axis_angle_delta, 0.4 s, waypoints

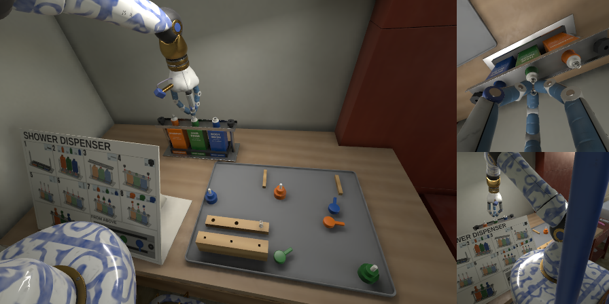R 633 -54 187, 10 1 -100, 81 58 8, 5, tips 0 -10 146, 10 6 147, -10 6 147. Base. Camera 77 -324 538, 71 21 -68, 20 -98 -9

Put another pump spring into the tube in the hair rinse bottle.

position: 0.1 0.0 -2.0; gripper: 0.0; thumb: 0.0 0.3 -0.1; index: -0.3 -0.2 -0.2; middle: 0.3 -0.2 -0.2
base: 0.0 0.0 0.0
